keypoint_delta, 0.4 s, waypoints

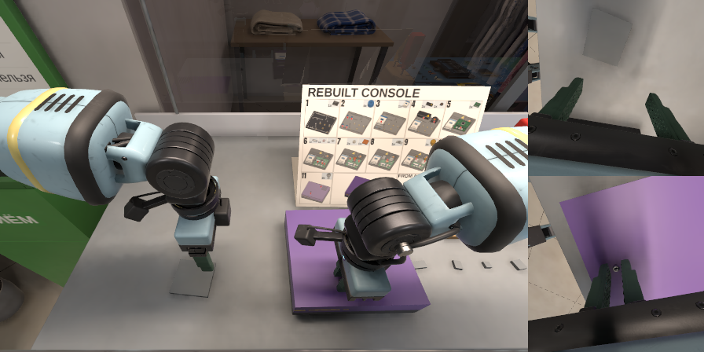R 142 446 153, 0 100 0, -2 0 100, 16. L -99 410 212, 0 100 0, -1 0 100, 85. Base. Head 0 47. Camera 521, 0 74 68, 100 0 0

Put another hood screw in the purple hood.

R500496500500500493500500507 L500500500 B500500500
